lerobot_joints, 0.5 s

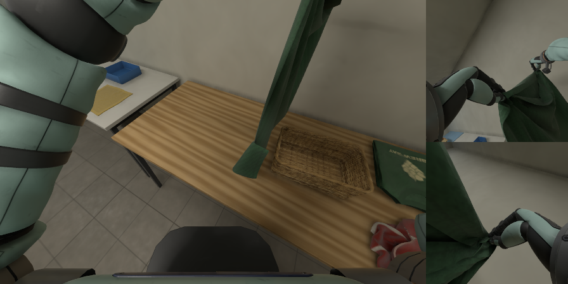R joints 99 58 -42 45 95 -43 -10, 715 -336 700, 82 7 -57, 53 31 79, 0, tips 9 32 104, 18 38 104, 4 43 106. L joints 122 14 -44 96 79 -144 142, 382 -145 702, 77 -27 -57, -62 -14 -77, 0, tips 11 -33 105, 18 -41 105, 4 -41 105. Torso joints 325. Base. Head 0 48. Camera 98 -2 650, 63 0 -78, 0 -100 0
{"right_j1.pos": 98.6, "right_j2.pos": 57.9, "right_j3.pos": -41.8, "right_j4.pos": 45.5, "right_j5.pos": 95.2, "right_j6.pos": -43.1, "right_j7.pos": -10.0, "right_grip.pos": 0, "right_thumb_x.pos": 9.2, "right_thumb_y.pos": 31.5, "right_thumb_z.pos": 104.4, "right_index_x.pos": 17.6, "right_index_y.pos": 37.6, "right_index_z.pos": 103.9, "right_middle_x.pos": 3.8, "right_middle_y.pos": 43.0, "right_middle_z.pos": 105.9, "left_j1.pos": 121.9, "left_j2.pos": 14.3, "left_j3.pos": -44.4, "left_j4.pos": 95.7, "left_j5.pos": 79.4, "left_j6.pos": -144.1, "left_j7.pos": 142.4, "left_grip.pos": 0, "left_thumb_x.pos": 11.4, "left_thumb_y.pos": -32.6, "left_thumb_z.pos": 104.7, "left_index_x.pos": 18.4, "left_index_y.pos": -41.3, "left_index_z.pos": 105.3, "left_middle_x.pos": 3.6, "left_middle_y.pos": -40.6, "left_middle_z.pos": 105.2, "t1.pos": 325.2, "forward.pos": 0.0, "left.pos": 0.0, "turn_left.pos": 0.0, "pan.pos": -0.1, "tilt.pos": 48.0}

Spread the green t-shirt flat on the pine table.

{"right_j1.pos": 98.4, "right_j2.pos": 58.2, "right_j3.pos": -42.1, "right_j4.pos": 46.5, "right_j5.pos": 94.7, "right_j6.pos": -43.0, "right_j7.pos": -8.9, "right_grip.pos": 0, "right_thumb_x.pos": 17.8, "right_thumb_y.pos": 67.7, "right_thumb_z.pos": 83.3, "right_index_x.pos": 14.7, "right_index_y.pos": 16.4, "right_index_z.pos": 90.8, "right_middle_x.pos": 4.3, "right_middle_y.pos": 29.6, "right_middle_z.pos": 97.8, "left_j1.pos": 122.0, "left_j2.pos": 14.4, "left_j3.pos": -44.3, "left_j4.pos": 95.8, "left_j5.pos": 79.7, "left_j6.pos": -144.3, "left_j7.pos": 142.6, "left_grip.pos": 0, "left_thumb_x.pos": 17.8, "left_thumb_y.pos": -68.6, "left_thumb_z.pos": 83.8, "left_index_x.pos": 14.7, "left_index_y.pos": -17.8, "left_index_z.pos": 91.4, "left_middle_x.pos": 4.4, "left_middle_y.pos": -28.6, "left_middle_z.pos": 98.0, "t1.pos": 325.2, "forward.pos": 0.0, "left.pos": -0.1, "turn_left.pos": 0.0, "pan.pos": -0.1, "tilt.pos": 47.9}
